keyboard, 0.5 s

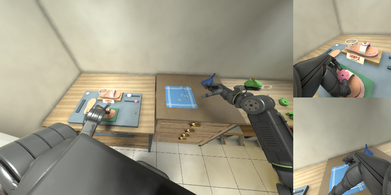R 312 385 361, -75 55 37, 46 5 88, 81, tips 13 -10 103, 18 89 104, 3 90 105, -11 90 102, -24 88 86. L -280 581 357, 24 90 36, 83 0 -56, 17, tips 14 -19 91, 14 -58 92, 5 -38 53, -8 -36 47, -19 -35 43. Base. Camera 666, 0 78 63, 100 0 0

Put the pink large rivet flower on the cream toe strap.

L> a1 f4 i2 e1 l1 x15 ring 0 0 1 little 1 1 1
